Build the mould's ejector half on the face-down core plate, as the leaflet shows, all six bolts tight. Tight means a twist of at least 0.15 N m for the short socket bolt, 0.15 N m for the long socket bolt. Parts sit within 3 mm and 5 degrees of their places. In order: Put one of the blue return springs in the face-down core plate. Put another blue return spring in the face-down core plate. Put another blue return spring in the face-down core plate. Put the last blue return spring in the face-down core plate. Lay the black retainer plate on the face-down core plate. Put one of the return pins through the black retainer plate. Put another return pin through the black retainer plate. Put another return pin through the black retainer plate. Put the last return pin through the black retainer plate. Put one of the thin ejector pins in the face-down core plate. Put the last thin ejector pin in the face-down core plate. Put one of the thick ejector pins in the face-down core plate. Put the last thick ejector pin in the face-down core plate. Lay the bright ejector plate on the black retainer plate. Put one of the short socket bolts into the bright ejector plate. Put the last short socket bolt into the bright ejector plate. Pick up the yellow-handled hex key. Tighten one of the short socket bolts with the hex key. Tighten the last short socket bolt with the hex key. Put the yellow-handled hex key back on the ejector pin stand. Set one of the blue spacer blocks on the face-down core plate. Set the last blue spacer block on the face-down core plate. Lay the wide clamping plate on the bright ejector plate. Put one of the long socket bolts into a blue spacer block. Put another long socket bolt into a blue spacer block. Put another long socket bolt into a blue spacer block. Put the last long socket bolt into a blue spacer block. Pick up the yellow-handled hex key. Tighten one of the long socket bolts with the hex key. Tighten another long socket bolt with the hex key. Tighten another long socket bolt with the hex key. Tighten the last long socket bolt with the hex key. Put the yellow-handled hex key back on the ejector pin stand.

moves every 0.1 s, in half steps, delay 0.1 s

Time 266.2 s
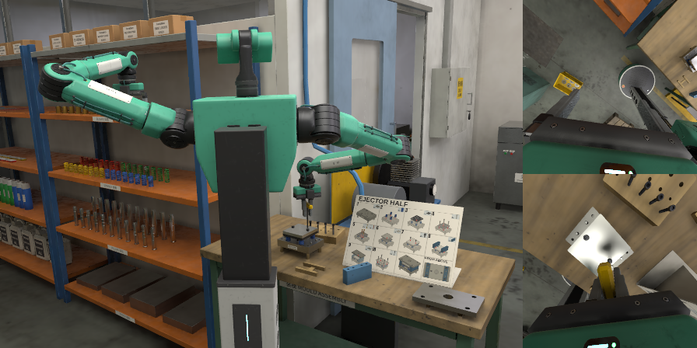C513 R545655710501600501593499536015e628580673 L369541697499600499599500489110e338504611

R500498498500384502500
R500498496500386500500e502472514
R502498496502386500500
R502498496500388500500
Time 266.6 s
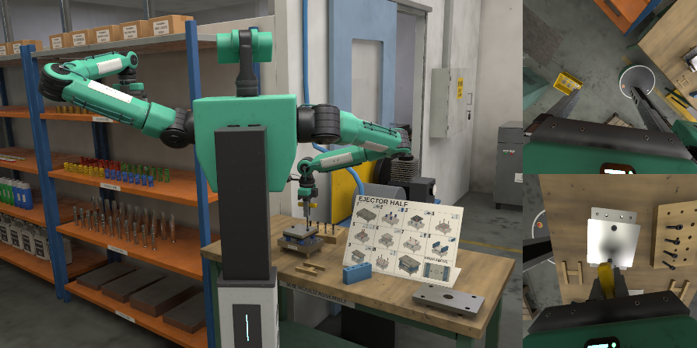C513 R545655710500600501532499595015e628574677 L369541697499600499599500489110e338504611

R502498496500386500500e496472517
R502498498500384500500
R502498498500386500500
R502498498500384500500e494472517
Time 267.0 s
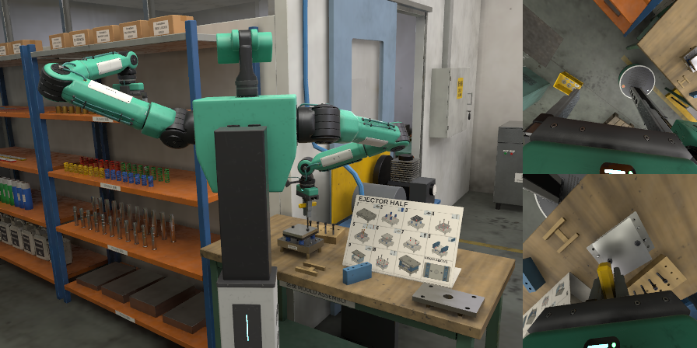C513 R545655709499600500449499586015e627568680 L369541697499600499599500489110e338504611

R502500496500386500500
R502498496500386500500
R504498496500384500500e492470517
R504498498500386500500
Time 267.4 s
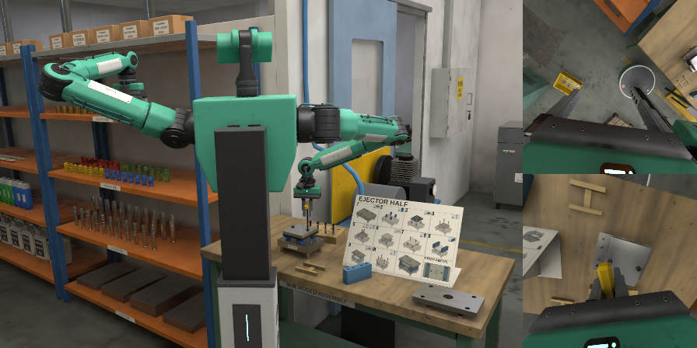C513 R545655709499600500401499516015e626562683 L369541697499600499599500489110e338504611

R502498498500386500500
R502498498500394500500e490470517
R502498500500434500500
R502498500500478500500
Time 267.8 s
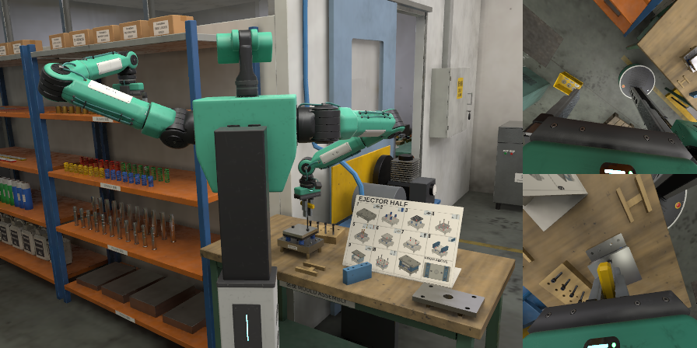C513 R545655709500600499419499441015e624556687 L369541697499600499599500489110e338504611

R502500496500496500500
hold
hold
R502500500
R500504500
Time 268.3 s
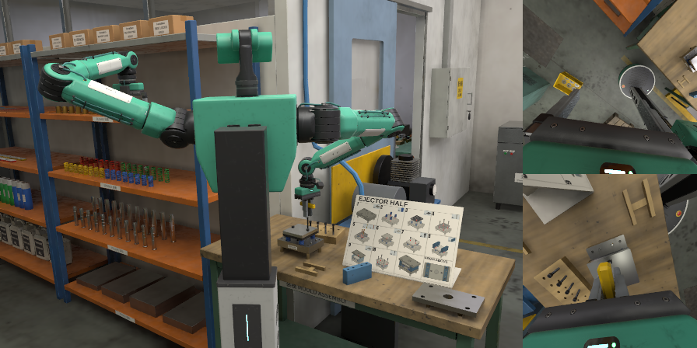C513 R545655709500600499422499437015e623555687 L369541697499600499599500489110e338504611

R500508498
R502508498502502500500
R502504498502516500500
R502500496500534502500
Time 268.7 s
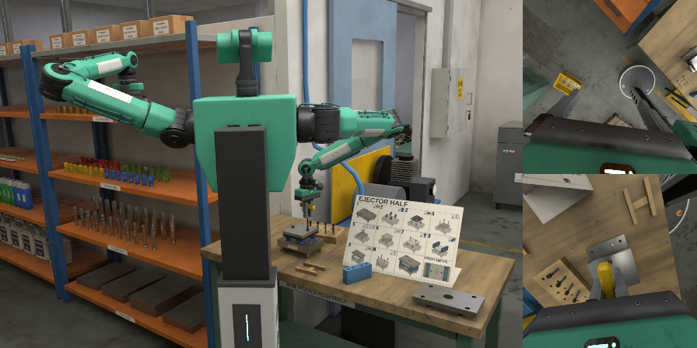C513 R545657709500600499422500438015e623556687 L369541697499600499599500489110e338504611

R500500498500568502500
R500500498500598500500
R500500498498612500500e507526487
R500500498500614502500
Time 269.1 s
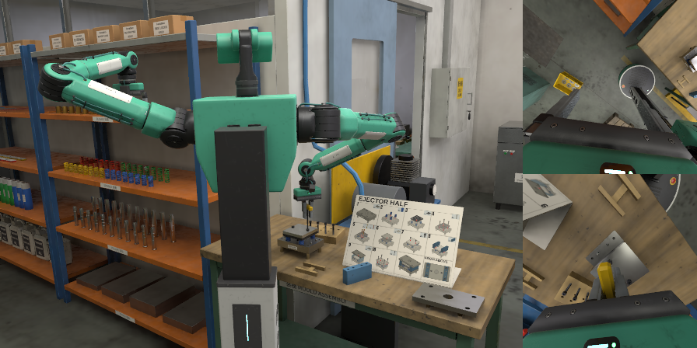C513 R545657709500600500402500482015e625560685 L369541697499600499599500489110e338504611

R500500498500616500500
R500500498500614500500
R500500498500614502500e504526485
R500498500500614502500
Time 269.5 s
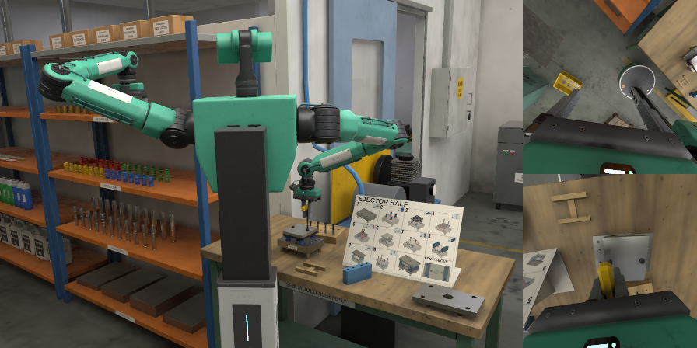C513 R545657709500600500423500564015e626567682 L369541697499600499599500489110e338504611

R500498500500616500500
R502498500500614500500
R502500500500612502500e502522486
R502500500500614502500
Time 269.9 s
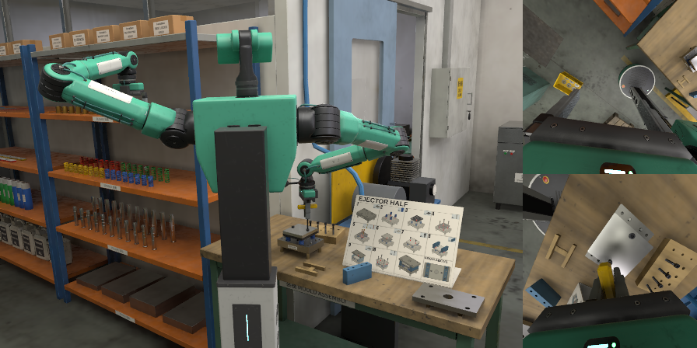C513 R545657710500600500499500600015e627573678 L369541697499600499599500489110e338504611

R502500498500614500500
R502500498500616500500
R504500498500616500500e498524486
R504500498500614500500
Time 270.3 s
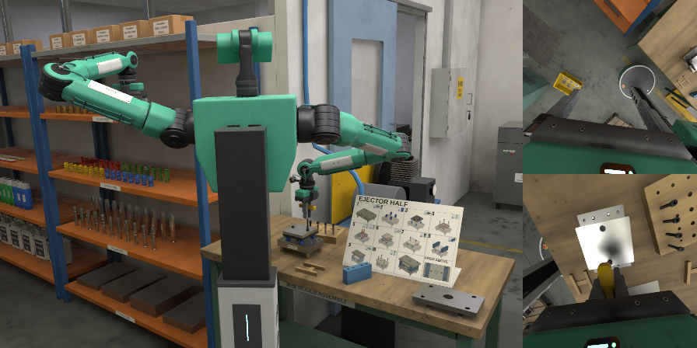C513 R545657710500600501575499566015e628578674 L369541697499600499599500489110e338504611

R504500498500614500500
R504498498500616500500
R504498498498616500500e497524488
R502500498498614500500
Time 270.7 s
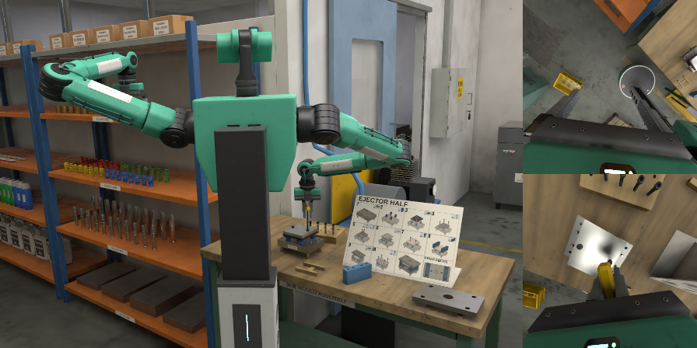C513 R545657710500600500597500474015e628585670 L369541697500600499599500489110e338504611

R502500496500614500500
R502498496500616500500
R502498496498614500500e494524487
R502500496498606500500
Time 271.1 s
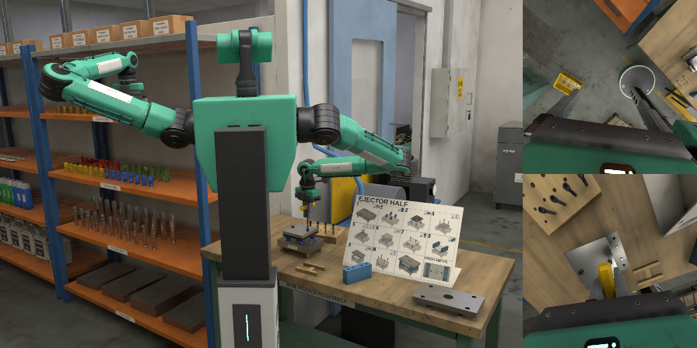C513 R546657709500600500552500415015e627590667 L369541697500600499599500489110e338504611

R502500496500566500500
hold
hold
hold
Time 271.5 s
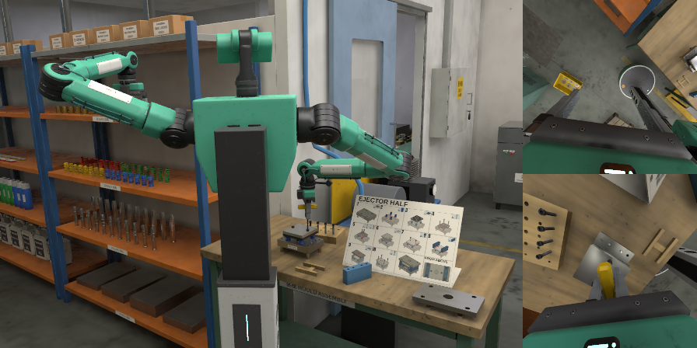C513 R546658709500600500504500400015e626593665 L369541697499600499599500489110e338504611

hold
R502496498500486500500
R502494498500476500500
R502490498500478500500
R502490498500480500500
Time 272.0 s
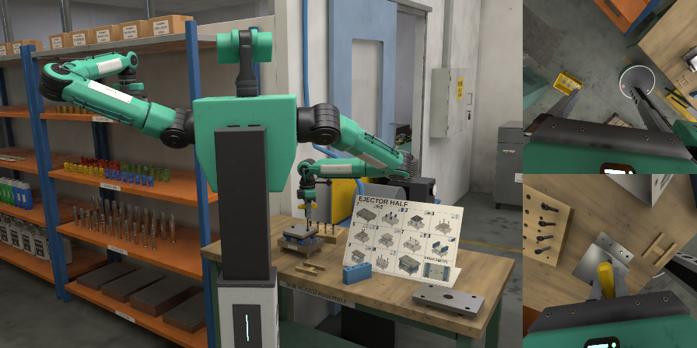C513 R546657709500600499513499401015e627593665 L369541697499600499599500489110e338504611

R500492498500446500500
R500494500500406500500e502474520
R500496500500390500500
R500498500500388500500
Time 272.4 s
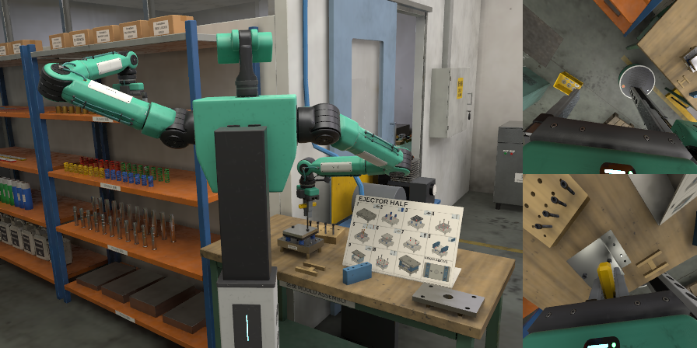C513 R546656709501600499553499415015e627589667 L369541697499600499599500489110e338504611

R500498498502384500500e502470520
R500498498502386502500
R500498498500386502500
R500498498500386500500
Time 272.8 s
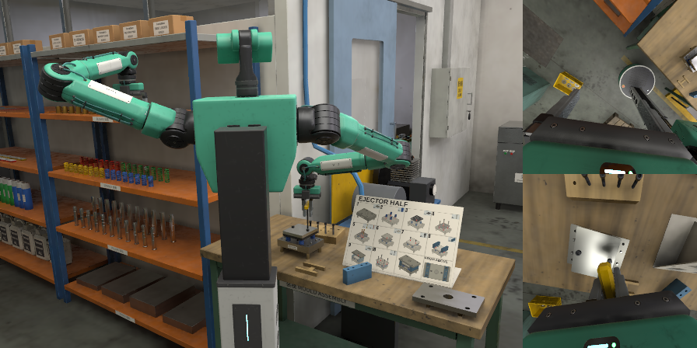C513 R545656710501600500599499484015e628583671 L369541697499600499599500489110e338504611

R500498498502386500500e500472518
R500498498500386500500
R500498496500386500500
R500498496500384502500
